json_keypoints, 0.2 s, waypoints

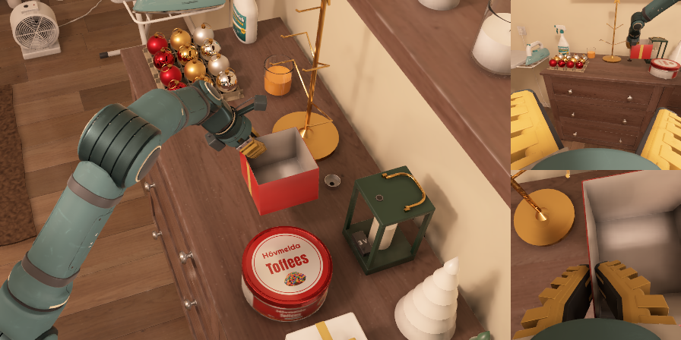R 378 -709 1035, -4 -61 -79, -100 1 4, 0. L 510 52 1148, 15 -98 -11, -98 -13 -14, 87. Camera -456 -356 2030, 59 -25 -77, -36 -93 3
{"right": {"points": [383.1, -636.5, 1130.0, 388.6, -709.4, 1034.3, 368.2, -709.2, 1035.2]}, "left": {"points": [492.0, 169.9, 1161.4, 457.5, 45.0, 1140.1, 562.4, 59.2, 1155.1]}}

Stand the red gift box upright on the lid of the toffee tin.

{"right": {"points": [344.3, -629.1, 1155.2, 344.9, -702.1, 1059.4, 324.9, -701.4, 1060.8]}, "left": {"points": [491.9, 170.1, 1161.4, 457.4, 45.1, 1140.1, 562.4, 59.3, 1155.1]}}
